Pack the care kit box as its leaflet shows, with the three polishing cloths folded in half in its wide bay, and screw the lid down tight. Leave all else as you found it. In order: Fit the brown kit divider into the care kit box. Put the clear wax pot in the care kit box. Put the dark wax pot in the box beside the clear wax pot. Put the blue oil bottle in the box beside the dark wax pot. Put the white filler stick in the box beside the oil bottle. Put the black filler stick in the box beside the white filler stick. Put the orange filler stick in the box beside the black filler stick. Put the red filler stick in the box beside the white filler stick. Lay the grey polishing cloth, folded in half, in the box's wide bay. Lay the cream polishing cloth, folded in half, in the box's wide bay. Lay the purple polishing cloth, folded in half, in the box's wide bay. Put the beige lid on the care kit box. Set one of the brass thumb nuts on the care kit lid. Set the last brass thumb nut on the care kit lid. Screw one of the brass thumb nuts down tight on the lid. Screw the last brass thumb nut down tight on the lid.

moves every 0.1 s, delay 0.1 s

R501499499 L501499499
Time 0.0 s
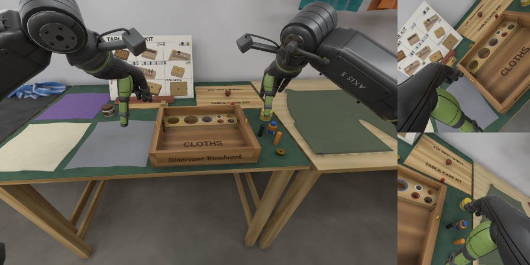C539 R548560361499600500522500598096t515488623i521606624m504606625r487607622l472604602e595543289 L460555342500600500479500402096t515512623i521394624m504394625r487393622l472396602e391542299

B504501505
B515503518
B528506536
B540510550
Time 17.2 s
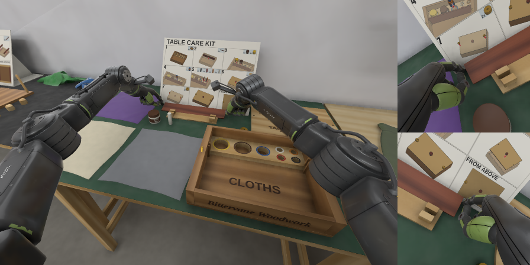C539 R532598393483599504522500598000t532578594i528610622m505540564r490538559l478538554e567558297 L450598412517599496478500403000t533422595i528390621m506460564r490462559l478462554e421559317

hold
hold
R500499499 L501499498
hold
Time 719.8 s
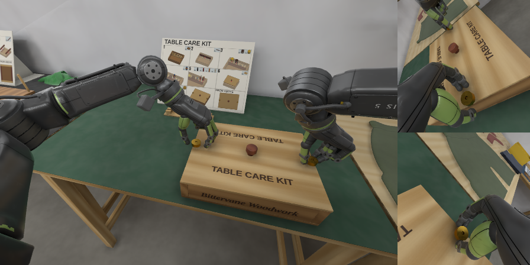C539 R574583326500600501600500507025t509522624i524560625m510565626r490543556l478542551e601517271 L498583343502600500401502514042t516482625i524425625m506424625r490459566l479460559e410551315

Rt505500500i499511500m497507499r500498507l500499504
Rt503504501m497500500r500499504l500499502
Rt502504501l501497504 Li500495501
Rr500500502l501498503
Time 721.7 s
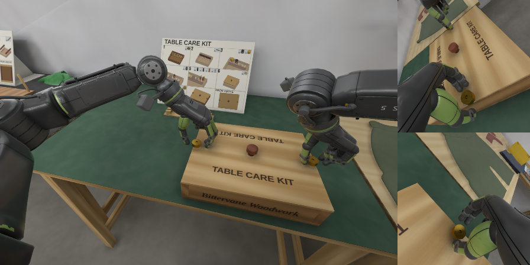C539 R575583324500600501600500507033t515523624i523571625m507571625r490540566l479539559e602517270 L498583343502600500401502514042t516482625i524423625m506426625r490459566l479460559e410551315

Rt500499500i500496500m500495500
Rt500499500
Ri500496500m500495500 Li500500501m500498500
Ri500496500m500495500
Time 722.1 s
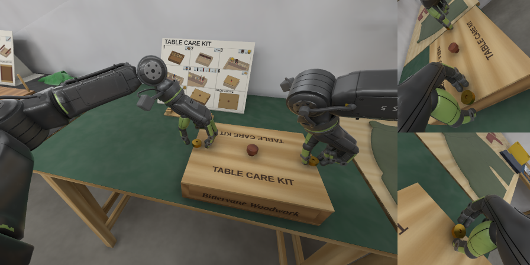C539 R575583324500600501600500507028t515524624i523567625m507566625r490540566l479539559e602517270 L498583343502600500401502514042t516482625i524423626m506426625r490459566l479460559e410551315

Ri500496500m500495500 Li500501500
R500499499i500496500m500495500
Ri500496500m500495500 Lm500501500
Ri500496500m500495500
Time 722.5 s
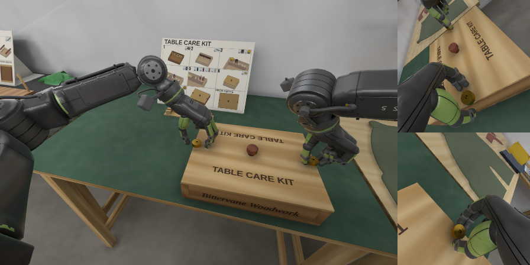C539 R575583324500600501600500507023t515523624i523562625m507560625r490540566l479539559e602517270 L498583343502600500401502514043t516482625i524424626m506424625r490459566l479460559e410551315

Rt500503500i501500500m500499500 Li500501500
Rt501511498i500497499m499497498r500500499l500500499
Rt502520495i499493497m499493496r500500497l500500497
Rt502524493i498490496m499490495
Ri498490496r500500497l501501497
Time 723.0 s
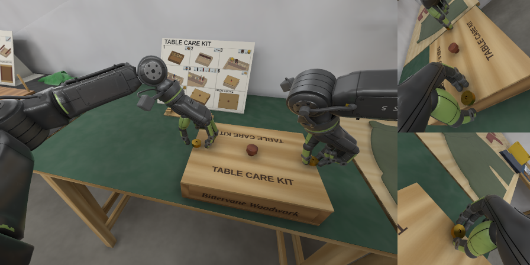C539 R575583324500600501600500507018t515526624i524561625m506558625r490540564l479539558e602517270 L498583343502600500401502514042t516482625i524424625m506425625r490459566l479460559e410551315

Rt502523493i498488496m500490495r500500497l501501498 Li501501500
Rl501501498
Rr500500497l500500498 Li500502501
Rm499490496l500500498 Li500502501
Rr500501497l500500498 Lm500500501
hold
Rl500501498
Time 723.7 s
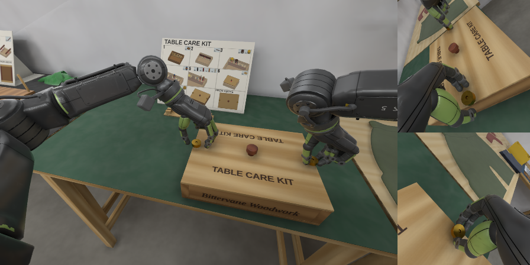C539 R575583324500600501600500507017t515526624i524560625m507557625r490540559l479540553e602517270 L498583343502600500401502514042t516482625i524425626m506425625r490459566l479460559e410551315

Rt503529490i497486495m499488494r500501499
R500499500500501500500t504531488i497485494m499487493
R500499500500503500500t504533488i497483494m499486493r499501499
R500499499500504500500r499501499 Lm500499500
R500499499500505500500
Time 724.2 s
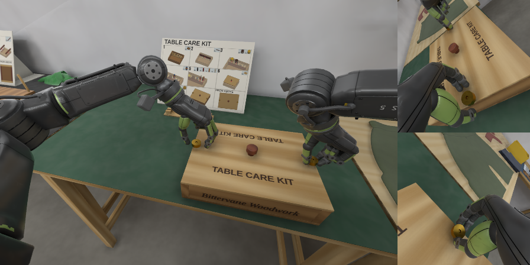C539 R575583324500600501600500505017t515527624i524560625m507557625r490541557l478541551e601517270 L498583343502600500401502514042t516482625i524425626m506425626r490459566l479460559e410551315

R500499500500507500500
R500499500500510500500e493498504
R500499499500513500500 Li499502500
R500499499500514500500
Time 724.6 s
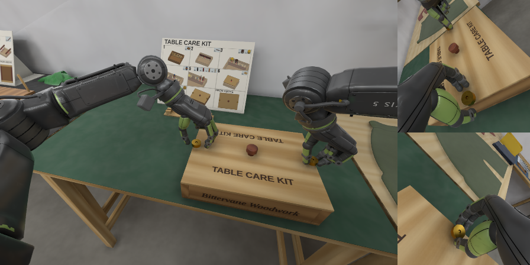C539 R575583324500600501600500494017t513526624i525559625m507557625r490542556l478541551e599517272 L498583343502600500401502514042t516482625i524425626m506425625r490459566l479460559e410551315

R500500499500513500500t508533488i496485494m498484492r500501499
R500499499500514500500
R500499499500514500500t512533488
R500500499500511500500 Li500501500
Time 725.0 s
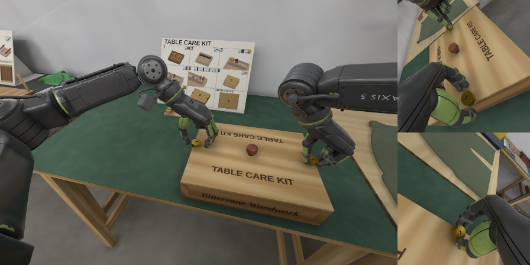C539 R575583324500600500596500473016t509527624i524558625m508558626r490543556l478541551e597517274 L498583343502600500401502514042t516482625i524425626m506425625r490459566l479460559e410551315

R500499499500508500500t515533487m497483491e495497502
R501499499500506500500
R500499500500504500500t517534487e496496500 Li500501500
R500499500500504500500e495496500
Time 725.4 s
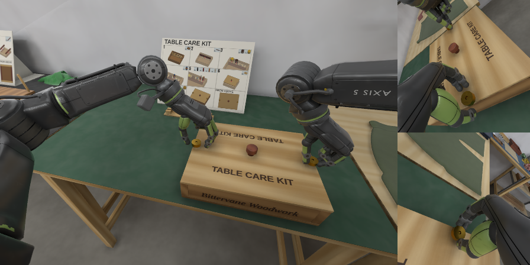C539 R575583323500600500592500461016t508527624i524558625m510558626r490543556l478541551e595517275 L498583343502600500401502514042t516482625i524425625m506425625r490459566l479460559e410551315

R501499500500505500500t518534487m495482490e496496500
Re497497500
R501499500500502500500t520535486
Ri497484493m503494497 Li500502500
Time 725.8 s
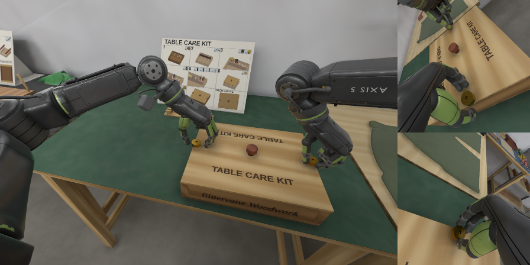C539 R575583324500600500590500457013t508527624i524559625m502551623r490543556l478541551e593515276 L498583343502600500401502514042t516482625i524425625m506424625r490459566l479460559e410551315

Rm504496499
R501499500500500500500
R501500500t518533486i495482492m501492496 Lm500501500
Li500503500
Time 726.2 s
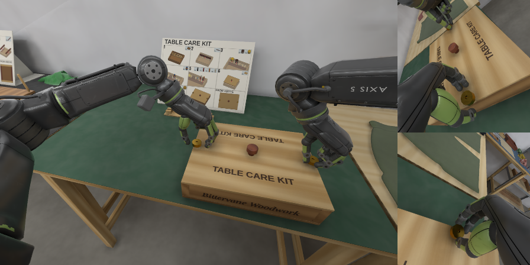C539 R574583323500600500590500457013t511528624i526560625m506553624r490543556l478541551e593515276 L499583343502600500401502514043t516482625i524424625m506424625r490459566l479460559e410551315

Ri495479491
Rt513531487m500501501 Li500504500
Rt512530488i497480492m500498499
Li500505500m500502500
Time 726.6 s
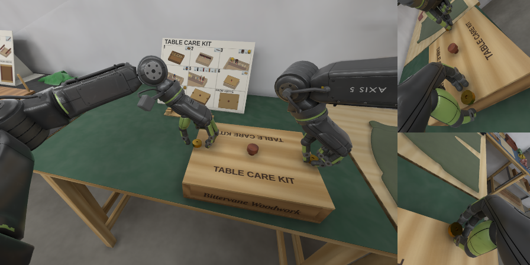C539 R574583323500600500590500457008t516530624i522561625m505545620r490543556l478541551e593515276 L499583343502600500401502514043t516482625i524423625m506424625r490459566l479460559e410551316

hold
Li500506500
hold
Lm500499500
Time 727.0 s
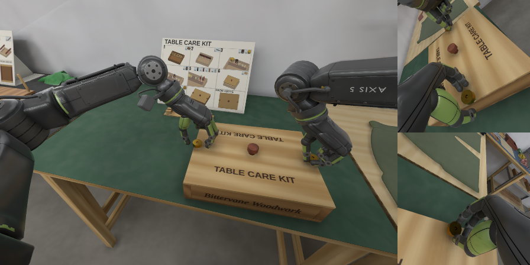C539 R574583323500600500590500457007t518530624i525561626m505543619r490543556l478541551e593515276 L499583343502600500401502514042t516482625i524423626m506426625r490459566l479460559e410551315

Rt509528488i495479491 Li500508499
R500499500
hold
R501499499 Li500509499
hold
Rt507527489i497479491
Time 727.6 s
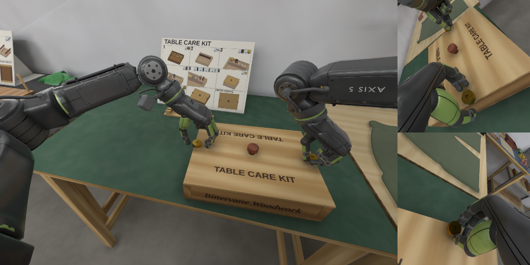C539 R574583323500600500590500457006t518531624i523561626m505543619r490543556l478541551e593515276 L499583343502600500401502514042t516482625i524424625m506425625r490459566l479460559e410551315

Rt504514496i499489497 Li499509500
Rt501500500i500499500 Lm500499501
Rt500498500i500502500m500502500
Rt500497500i499504500m500505501
Rt500492499i500511499m500519503r500499502l500499502 Li499508499
Rt499484500i500516500m501525505r500497503l501497503
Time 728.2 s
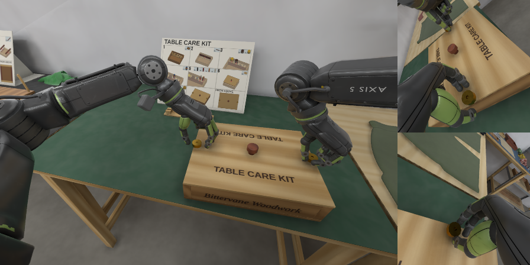C539 R574583323500600500590500457014t517526624i523564626m505546619r490543556l478541551e593515276 L499583343502600500401502514041t516482625i524425626m506425626r490459566l479460559e410551315

Rt498483499i501512499m501521504r500498506l500498505
Rt498494500m501517503r500499504l500499503 Lm500499500
Ri500501500m500510502l500500502
Rt499505501m500507501r500500502l501500502 Li499506499
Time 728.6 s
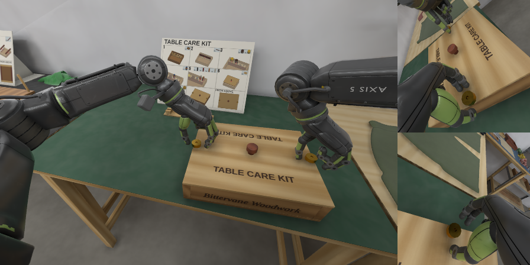C539 R574583323500600500590500457048t516512624i524578625m506572624r490540561l478539556e593515276 L499583343502600500401502514041t516482625i524426626m506425625r490459566l479460559e410551315

Rr500500502
Rr500500502
Rm500501500r500500502l500500502 Li499505499
Rr500500502 Li499504499
R500499500r500500502l500500502 L497506500
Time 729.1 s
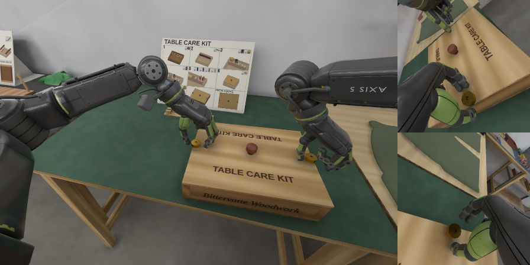C539 R574583323500600500590500457046t515516625i523577626m506577625r490540564l479539558e593515276 L499583343502600500401502514040t516482625i524427625m506426625r490459566l479460559e410551315

R501497500 L497504500i499503500
R501494500r500500501 L498500499
R500491499 L499496499i500501501
R500488499 L500491499i500499501
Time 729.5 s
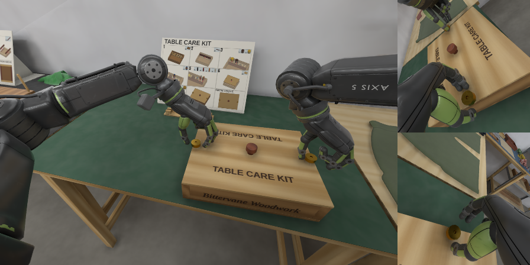C539 R575581324500600500590500457046t515516625i523577626m506578625r490540566l478539560e593515275 L498583342501600500401501514040t516482625i523429625m506424625r490459566l479460559e410550315

R500485499 L500486499i501496500
R500484499 L500484499i501496500
R500483498 L501482499m500501500
R500487499 L501486499
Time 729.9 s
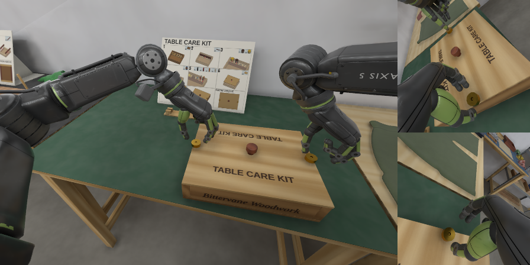C539 R575575323500600500590500457046t515516625i523577626m506578625r490540566l478539560e593512273 L498577342500600500401500514042t516482625i524426625m506424625r490459566l479460559e411548315

R500493499
hold
L500499499
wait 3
R501500499
hold
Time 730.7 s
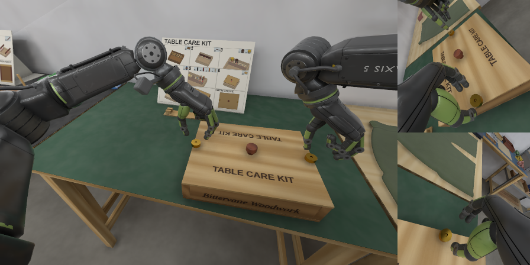C539 R574573323500600500590500457046t515516625i523577626m506578625r490540566l478539560e592511273 L498575342500600500401500514041t516482625i524425625m506425625r490459566l479460559e412547316

hold
hold
R501498498500499500500t500488500i500512500m500512500 L499497498500499500500t499511500i500489500m500489500
R501497496500497500500t500476500i500524500m500523500 L497496497500498500500t499523500i500477500m500477500
R500495495500494500500i500521500 L495494495500497500500t500524499i500478500m500475500
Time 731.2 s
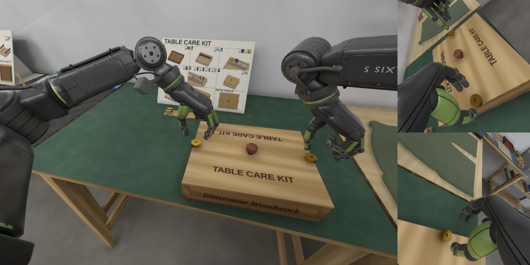C539 R575573323500600500590500457050t515514625i523579626m506580625r490540566l478539560e593511272 L498575342500600500401500514045t515483625i524423625m506423625r490459566l479460559e412547315

R500494493500492500500i500512499 L493492494500496500500
R502492492501490500500m500504500e503488487 L491489493500494500500i500493499
R502491491500487500500e501483483 L490487492500493500500i500497500
R501490489500486500500e504488483 L488486491500493500500
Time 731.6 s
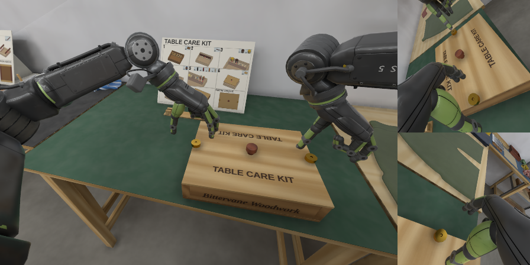C539 R575571321500600500595500469093t515492624i523600626m506600625r490540566l478539560e594508268 L495572340500600500400500507091t515506624i524401625m506399626r490459566l479460559e408545313

R501490489500486500500e508493484 L487487491500493500500
R502490489500486501500 L488488490500492500500
R502490489500486500500 L488488490500492501500
R502491489500486500500 L489489490500492501500
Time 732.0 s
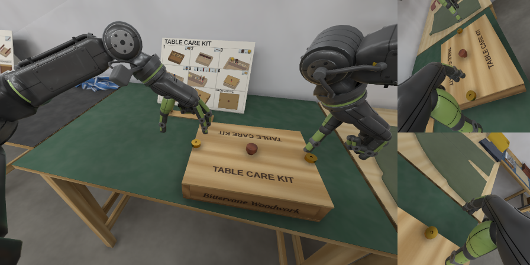C539 R576567316500600500599500490094t515492624i523601625m506601626r490540566l478539560e598504261 L489566336500600500400500496093t515507624i524399626m506399625r490459566l479460559e402543309

R501491488500486500500 L489491490500493500500
R501492488500486500500 L491492491500493500500
R501493489500486500500 L492494492500492500500e490495490
R501494489500486500500 L493495492500492500500
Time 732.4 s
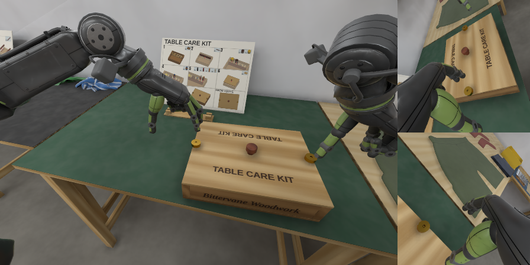C539 R576563312500600500599500512094t515492624i523601625m506601626r490540566l478539560e603504254 L485563333500600500401500484093t515507624i524399626m506399625r490459566l479460559e397542305

R501495489500486500500 L493495492500492500500
R501495490500486501500 L493495492500493500500
R501496490500486501500 L492496492500493500500
R501496490500486500500 L492496493500492500500
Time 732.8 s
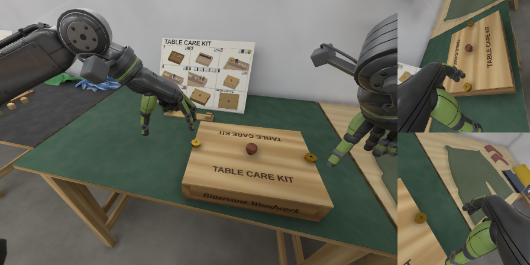C539 R576561307500600500594500533094t515492624i523601625m506601626r490540566l478539560e609505247 L481561330500600500404500472093t515507624i524399626m506399625r490459566l479460559e393540301

R500496490500486500500e510504484 L493496492500492500500
R500496490500486500500 L493496492500493500500
R501496489500486500500 L492496492500493500500
R501497489500486500500 L492496492500492501500
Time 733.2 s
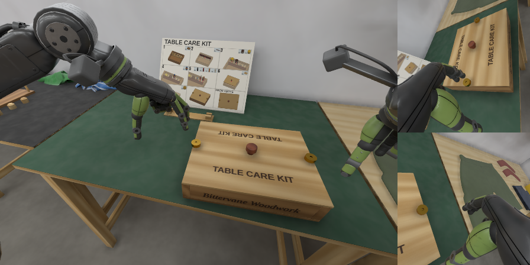C539 R577559303500600501585500553094t515492624i523601625m506601626r490540566l478539560e614508240 L478560326500600500408500461093t515507624i524399626m506399625r490459566l479460559e390540297

R500497490500486500500e513514488 L493496492500492501500
R500497490500487500500 L493496492500492500500
R501497491499487500500 L493497493500493500500
R500497492500488500500 L494497494500494500500
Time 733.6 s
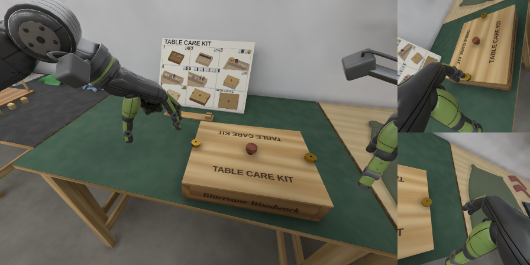C539 R577558299500600501572499569094t515492624i523601625m506601626r490540566l478539560e619513234 L474558323500600500413500450093t515507624i524399626m506399625r490459566l479460559e387540294

R500498492500490500500 L495497495500495500500
R500498494500492501500 L496497495500496500500
R500498495500493501500 L496498496500496500500
R500499497500495500500 L497499497500497500500
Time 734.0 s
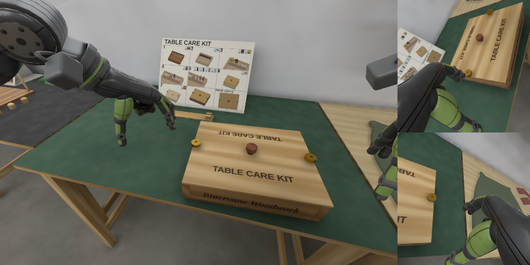C539 R577557296500600501560500580094t515492624i523601625m506601626r490540566l478539560e623518229 L472557321500600500418500443093t515507624i524399626m506399625r490459566l479460559e385540292

R501499498499497500500 L498499498
L499499500500499500500
R500499500500499500500 L500499500
hold
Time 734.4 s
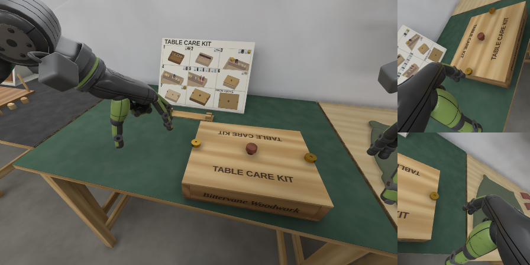C539 R577557295500600500555500583094t515492624i523601625m506601626r490540566l478539560e624520228 L471557320500600500420500440093t515507624i524399626m506399625r490459566l479460559e385540291

hold
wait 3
L501500501
R500500501
hold
